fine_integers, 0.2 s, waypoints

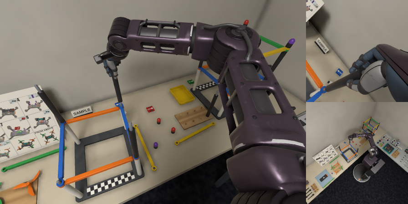R 606 -74 1137, 0 0 -100, 96 27 0, 13, tips 13 24 104, 20 47 105, 5 51 105, -8 36 47, -17 34 44. Base. Head -23 47. Camera 125 -33 1480, 63 -26 -73, -39 -92 0
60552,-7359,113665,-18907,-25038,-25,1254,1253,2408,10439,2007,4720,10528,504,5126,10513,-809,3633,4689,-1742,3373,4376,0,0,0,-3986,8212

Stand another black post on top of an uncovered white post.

60575,-7187,112529,-18928,-25068,115,48,1436,3463,10131,1888,4000,10215,496,4611,10322,-824,3551,4753,-1811,3507,4258,40,43,5,-3986,8232
